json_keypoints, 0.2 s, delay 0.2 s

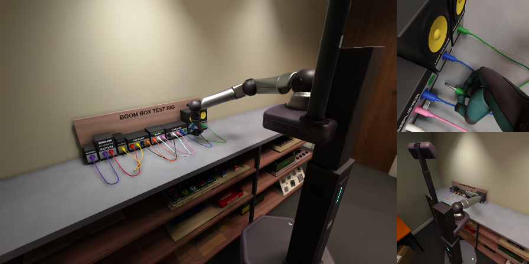R 636 228 29, 34 44 -83, 0 -88 -47, 1, tips 20 35 105, 19 57 107, 6 46 63, -10 44 55, -22 42 50. Base. Camera -317 828 515, 76 -53 -38, -58 -81 -3
{"arm": {"points": [595.1, 175.6, 129.1, 635.9, 237.9, 34.4, 635.9, 219.0, 24.4], "thumb": [20.3, 34.9, 105.5], "index": [18.5, 56.9, 106.9], "middle": [6.1, 45.5, 62.7], "ring": [-9.9, 43.7, 55.2], "little": [-22.0, 42.0, 50.2]}, "base": [0.0, 0.0, 0.000]}

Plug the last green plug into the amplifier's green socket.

{"arm": {"points": [620.6, 170.9, 118.5, 660.4, 228.2, 20.3, 657.9, 210.6, 11.1], "thumb": [21.0, 47.4, 98.4], "index": [20.5, 46.0, 101.9], "middle": [6.2, 45.5, 61.9], "ring": [-10.0, 43.9, 55.1], "little": [-22.2, 42.3, 49.5]}, "base": [0.1, 0.0, 0.000]}
